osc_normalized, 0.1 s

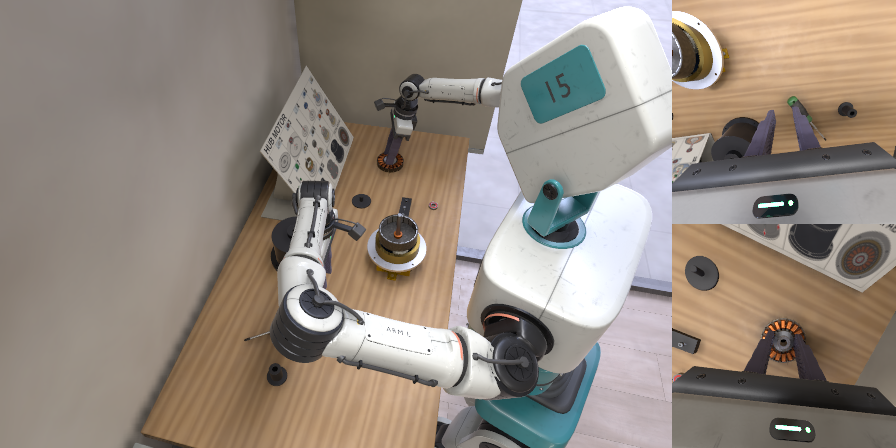R 616 -419 36, 17 12 -98, 58 -81 0, 38. L 460 150 161, 0 0 -100, -35 94 0, 32. Base. Camera 54 625 1052, 40 -52 -75, -82 -57 -4

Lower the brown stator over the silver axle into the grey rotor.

[0.002, 0.002, 0.000, 0.000, 0.000, 0.000, 0.90, 0.000, 0.000, 0.000, 0.000, 0.000, 0.000, 0.49, 0.000, 0.000, 0.000]
